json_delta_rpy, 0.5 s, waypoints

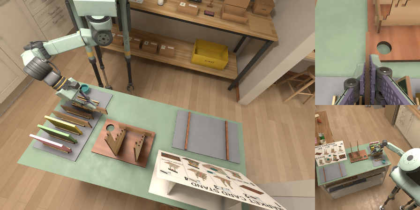R 677 -52 122, 28 60 -75, 91 -42 -1, 5. Base. Camera 1077 134 762, -49 17 -85, 16 98 10

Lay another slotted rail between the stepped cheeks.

{"arm": {"position": {"x": 116.9, "y": 136.0, "z": 59.3}, "rotation": {"roll": 0.2, "pitch": -0.6, "yaw": 0.9}, "grip": 0.00}, "base": {"forward": -0.1, "left": 0.1, "turn_left": 0.0}}
